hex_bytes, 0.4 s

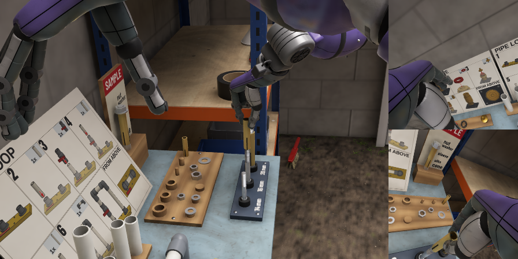R 85 425 859, 0 100 0, -62 0 78, 4, tips 15 32 124, 16 58 125, 7 45 63, -10 43 56. L -102 148 345, 0 100 0, 100 0 8, 96, tips 15 12 123, 21 -106 124, 4 -106 125, -13 -107 122. Base. Camera 597, -3 45 89, 100 7 0

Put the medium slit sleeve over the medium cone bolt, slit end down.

8017FF844800800800FF0800800800800800800800800800800800800800800800800800800000800800800800800800800800800800800800800800800
